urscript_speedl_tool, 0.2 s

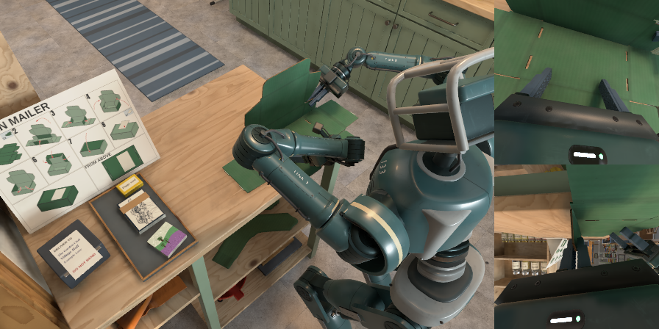R 200 855 975, -72 50 -48, 64 21 -74, 6. L 168 893 787, -49 65 58, 77 0 64, 90. Base. Camera 1761, -1 77 63, 100 2 0

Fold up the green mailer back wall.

speedl(in_tool([0.008, 0.054, 0.003, 0.61, 0.23, -0.92]), a=5) # right
rq_move(240) # right
speedl(in_tool([0.000, 0.000, 0.000, 0.00, 0.00, 0.00]), a=5) # left
rq_move(47) # left
set_base([0.000, 0.000, 0.00])
